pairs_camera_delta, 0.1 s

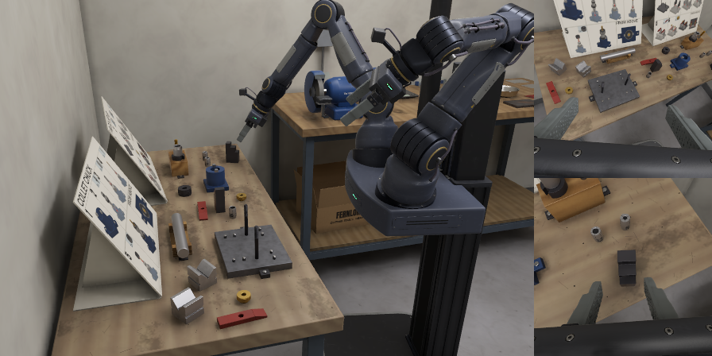R -96 -160 1818, -54 74 39, 11 -40 91, 52. L 181 -151 1042, -69 52 51, 24 -49 84, 110. Base. Camera 1542, 0 -92 -40

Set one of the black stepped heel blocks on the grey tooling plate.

R: position x=-2 y=+2 z=+8 rotation rx=-0.2 ry=+1.9 rz=+0.8 | L: position x=+0 y=+0 z=+0 | base forward=+0 left=+0 turn_left=+0.0
